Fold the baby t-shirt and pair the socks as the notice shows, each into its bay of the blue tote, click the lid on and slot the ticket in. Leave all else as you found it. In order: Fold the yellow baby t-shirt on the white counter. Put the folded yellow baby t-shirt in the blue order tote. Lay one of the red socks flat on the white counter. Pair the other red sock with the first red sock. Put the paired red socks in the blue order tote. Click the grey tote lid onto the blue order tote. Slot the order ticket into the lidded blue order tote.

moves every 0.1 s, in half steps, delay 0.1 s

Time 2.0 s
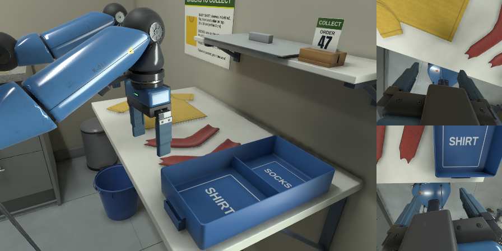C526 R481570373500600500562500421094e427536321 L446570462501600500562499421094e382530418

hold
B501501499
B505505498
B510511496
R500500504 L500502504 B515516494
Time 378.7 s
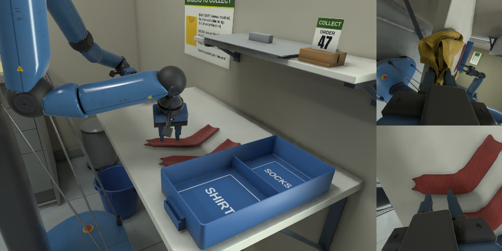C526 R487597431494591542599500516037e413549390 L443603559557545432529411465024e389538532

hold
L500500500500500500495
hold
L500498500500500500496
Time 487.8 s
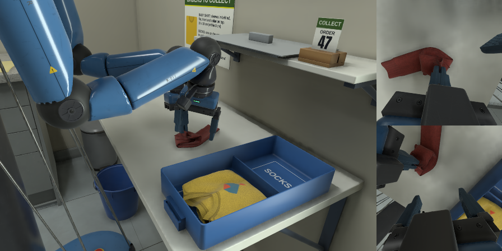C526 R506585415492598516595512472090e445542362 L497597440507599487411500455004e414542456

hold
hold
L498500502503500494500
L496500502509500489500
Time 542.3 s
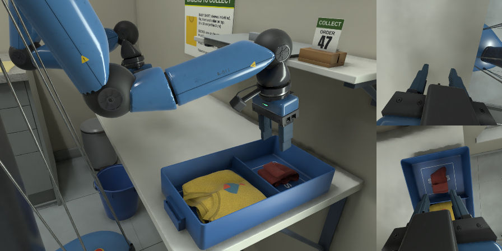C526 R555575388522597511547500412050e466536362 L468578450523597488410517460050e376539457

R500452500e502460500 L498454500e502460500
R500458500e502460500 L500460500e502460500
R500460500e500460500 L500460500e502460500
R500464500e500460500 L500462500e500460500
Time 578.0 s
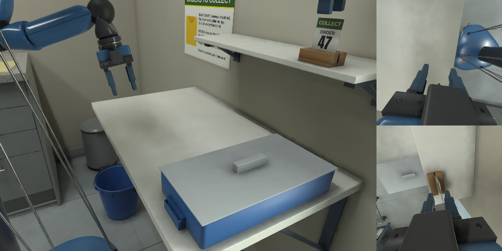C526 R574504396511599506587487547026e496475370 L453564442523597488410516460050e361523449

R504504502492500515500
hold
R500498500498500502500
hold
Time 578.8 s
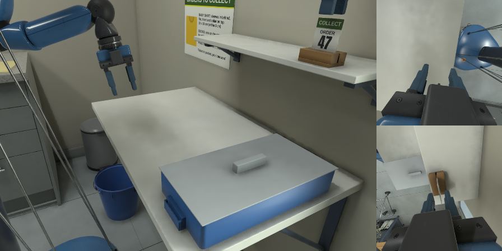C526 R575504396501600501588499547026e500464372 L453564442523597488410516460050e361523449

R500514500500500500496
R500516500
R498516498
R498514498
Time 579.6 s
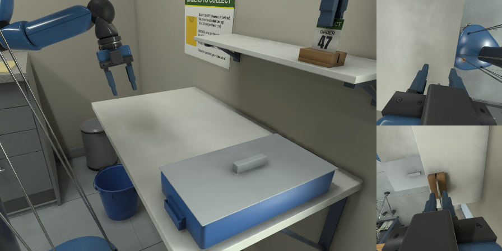C526 R575510396501600501588499547017e500466372 L453564442523597488410516460050e361523449

R498502500
R498500500500500500492
hold
R500498498500500500492
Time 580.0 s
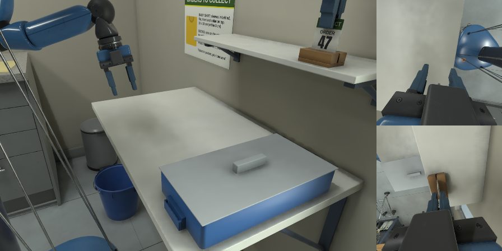C526 R575511396501600501588499547008e500467372 L453564442523597488410516460050e361523449

R500500498
R500500500
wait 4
R500500500500500500500
hold
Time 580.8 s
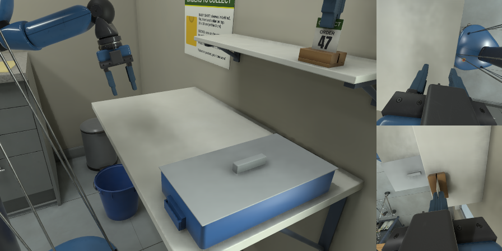C526 R575511396500600500588500547001e500467372 L453564442523597488410516460050e361523449

hold
R500498500
R500496500
R500492500
R500488500
R500486500
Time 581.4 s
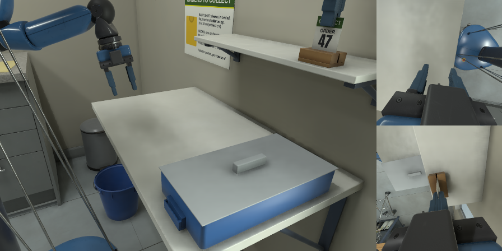C526 R575510396500600500588500547001e500466372 L453564442523597488410516460050e361523449

R500488500
R500488500
R500488500
R500488500
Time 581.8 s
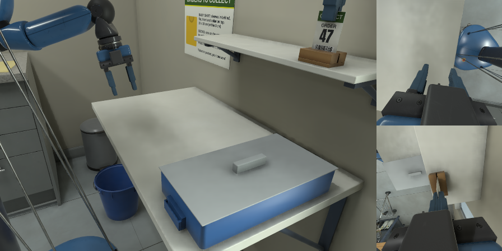C526 R575507396500600500588500547001e500465372 L453564442523597488410516460050e361523449

R500488500
R500488502
R500490502
R500492500
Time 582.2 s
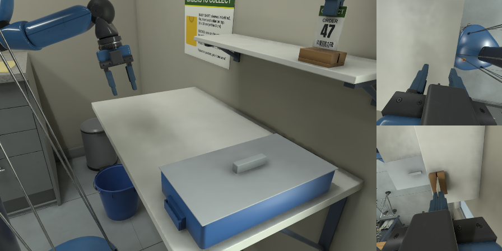C526 R575505396500600500588499547001e500464372 L453564442523597488410516460050e361523449

hold
hold
hold
R498498498503502494500
R494498497507502487500
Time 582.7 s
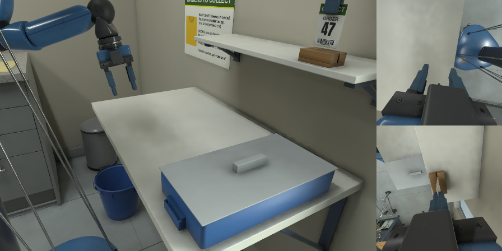C526 R575504396500600500588499547001e501464372 L453564442523597488410516460050e361523449

R489498495508500483500
R489498493510500483500
R487500491510500483500
R485500492508500483500
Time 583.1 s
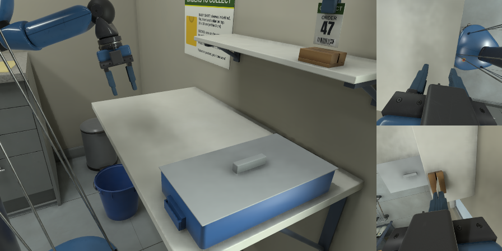C526 R573504395512599506588486546001e496477370 L453564442523597488410516460050e361523449

R483502494508500485500
R481502492509500487500
R479504488509500487500
R474504487508500485500
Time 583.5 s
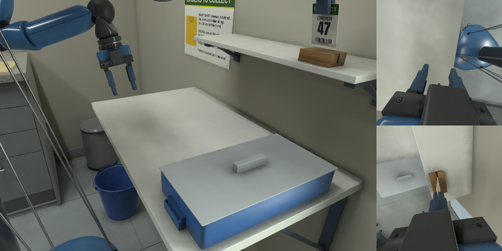C526 R570504393524596513585473545001e489488367 L453564442523597488410516460050e361523449

R470506483508500485500
R470510483507500487500
R468514484503500492500
R466520484502500498500
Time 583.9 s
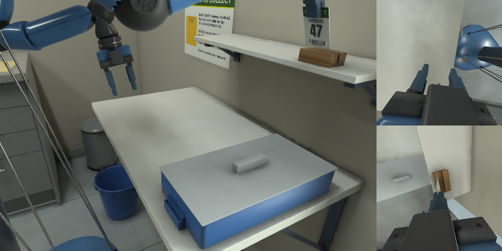C526 R564505390535592518581461543001e481499363 L453564442523597488410516460050e361523449

R464526482
R461532480500500500500
R459538479
R457540477
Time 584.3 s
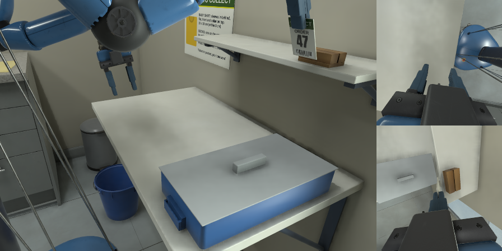C526 R556511386536591519581459542001e473507360 L453564442523597488410516460050e361523449

R455542477502500500500
R455542477
R455542477498500502500
R453542477495500509500
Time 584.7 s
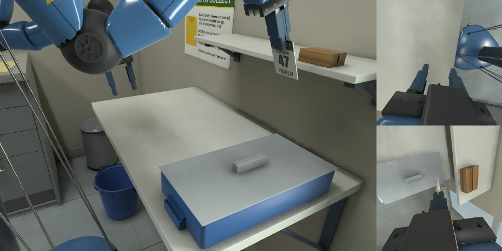C526 R546520381537591520581458542001e462515356 L453564442523597488410516460050e361523449

R453544477493500511500
R451548475493500511500
R449550474495500511500
R446550472495500511500
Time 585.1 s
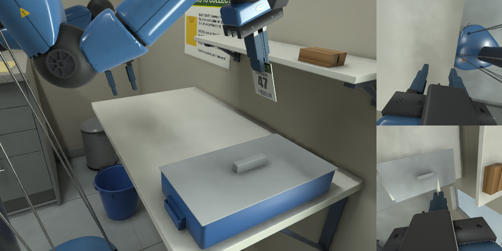C526 R535530376531594516583465543001e452520353 L453564442523597488410516460050e361523449

R446550472493500511500
R447550474493500511500
R449548476495500511500
R453548475495500511500
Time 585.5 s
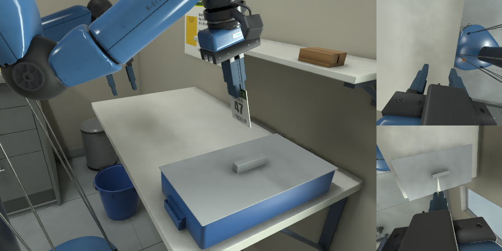C526 R524541370523597512586474545001e442523350 L453564442523597488410516460050e361523449

R455546477495500511500
R457542479493500509500
R457538479495500509500
R457538479495500509500
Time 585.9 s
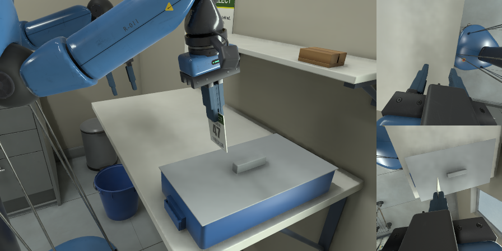C526 R514551365516598508587482546001e432526348 L453564442523597488410516460050e361523449

R457536479495500509500
R457534479495500509500
R460534480497500506500
R461534480497500506500
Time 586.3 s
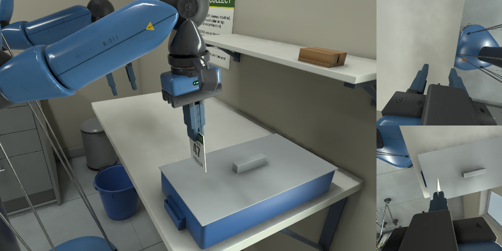C526 R504559361509599505588489546001e424526347 L453564442523597488410516460050e361523449

R466530482495500509500
R470528485495500509500
R477528489495500509500
R483528492497500506500
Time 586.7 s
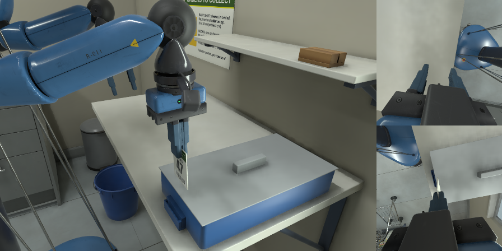C526 R496566357504600502589496546001e417527346 L453564442523597488410516460050e361523449

R489526495498500504500
R492522497
R494520497
R496520498
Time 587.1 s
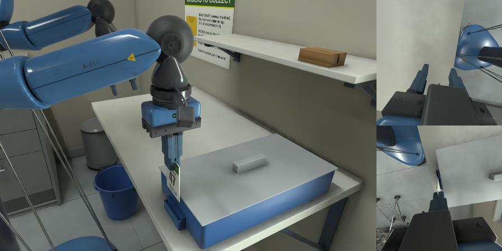C526 R494572356500600500589500546001e415527346 L453564442523597488410516460050e361523449

R496518498
R498516500498500500500
R500510500
R500502500500500500500
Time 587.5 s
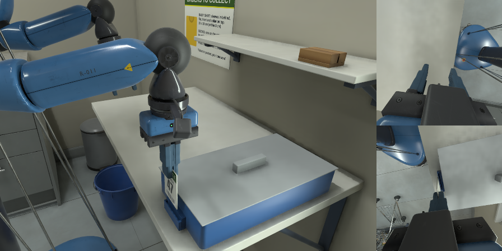C526 R493576355500600500589500546001e414527346 L453564442523597488410516460050e361523449

hold
hold
R500500500
R502502502
hold
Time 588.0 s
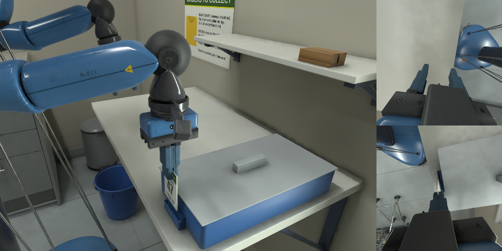C526 R493577355500600500589500546001e414527346 L453564442523597488410516460050e361523449

R502504502
R502506502500498500500
R502506502
R502506502
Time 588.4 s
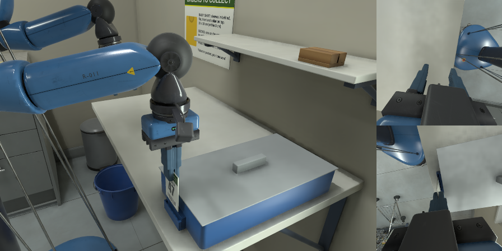C526 R493578356500600500588500547001e414527346 L453564442523597488410516460050e361523449

R502508502
R500508500502500500500
R500508500
R500510500
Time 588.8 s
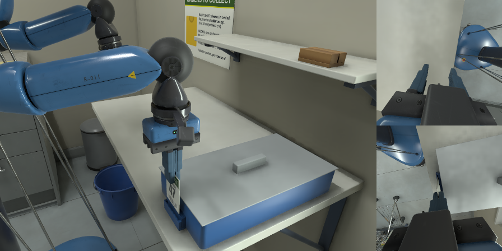C526 R494580356500600500588500547001e415527346 L453564442523597488410516460050e361523449

R500508500
R500506500
R500504500
hold
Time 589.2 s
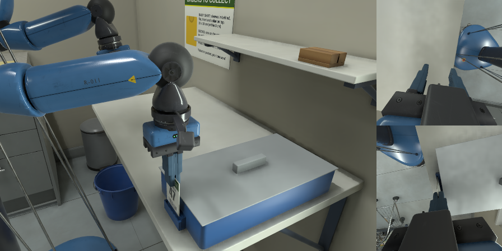C526 R494582356500600500588500547001e415527346 L453564442523597488410516460050e361523449

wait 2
R500502500
R500506500
R500506500
R500506500
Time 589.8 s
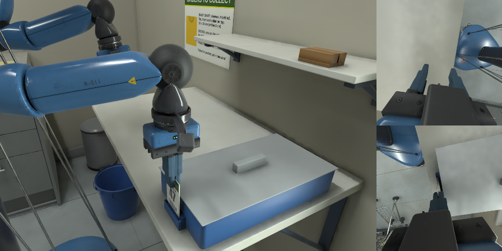C526 R494582356500600500588500547001e415527346 L453564442523597488410516460050e361523449

R498506500
R498506500
R500506500
R500508500
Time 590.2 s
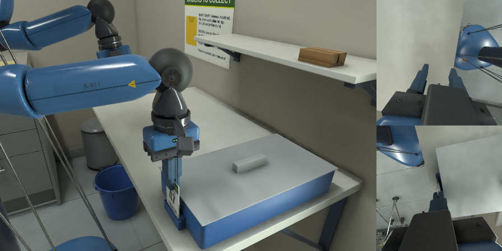C526 R494584356500600500588500547001e414527346 L453564442523597488410516460050e361523449

R500508500
R500508500
R500508500
R500506500
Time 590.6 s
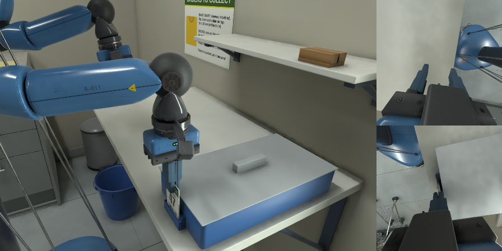C526 R494586356500600500588500547001e414527346 L453564442523597488410516460050e361523449

R500506500
R500506500
R500506500
R500504500
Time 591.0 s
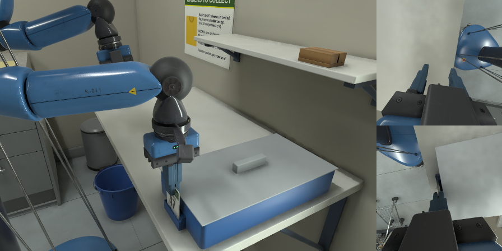C526 R494587356500600500588500547001e414527346 L453564442523597488410516460050e361523449

R500504500
R500504500
hold
hold
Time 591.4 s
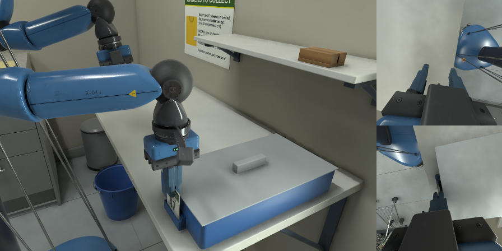C526 R494588356500600500588500547001e415527346 L453564442523597488410516460050e361523449

R500500500500500500514
R500500500500500500512
hold
hold
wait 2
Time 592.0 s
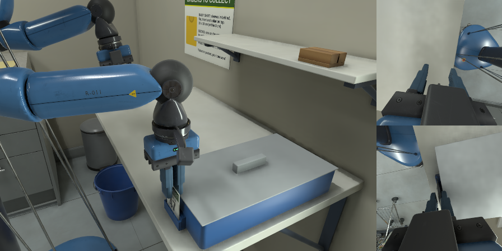C526 R494588356500600500588500547013e414527346 L453564442523597488410516460050e361523449

R500500500500500500513
hold
hold
hold
